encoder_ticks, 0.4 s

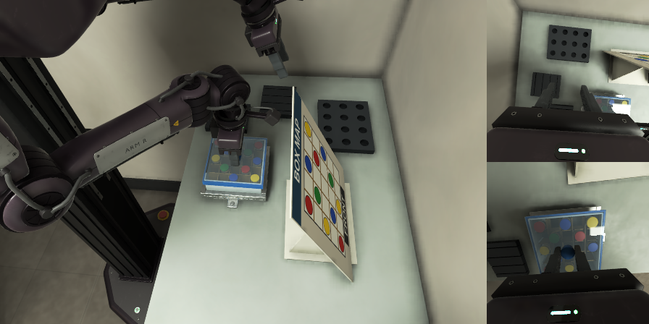R joints -4 2 -53 88 16 -84 37, 289 55 79, 0 1 -100, 0 -100 -1, 26. L joints -25 7 6 125 -37 -74 37, 388 231 207, 39 0 -92, 0 -100 0, 50. Torso joints 944. Base. Camera 391 -420 708, -11 58 -80, 99 11 -5
2001,2072,1443,3054,2227,1098,2474,26,1758,2132,2119,3469,1628,1209,2471,50,944,0,0,2048

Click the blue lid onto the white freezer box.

2006,2071,1440,3045,2228,1101,2476,17,1758,2134,2118,3467,1630,1210,2472,50,945,0,0,2048
